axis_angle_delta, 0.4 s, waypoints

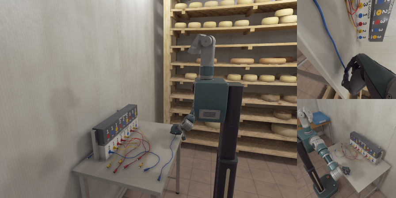R 243 -393 25, -5 -70 -72, 100 -7 -1, 2, tips 18 34 106, 18 58 108, 6 44 64, -10 41 57, -21 41 52. Base. Camera 121 1009 733, 24 -93 -27, -97 -25 -2

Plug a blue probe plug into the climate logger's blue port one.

position: 5.7 2.5 3.4; rotation: 0.00 0.01 1.00 15.6; gripper: 0.0; thumb: 0.0 0.3 -0.1; index: 0.1 -0.4 -0.2; middle: 0.0 0.1 0.0; ring: 0.0 0.1 0.1; little: 0.0 0.0 0.1
base: 0.0 0.0 0.0
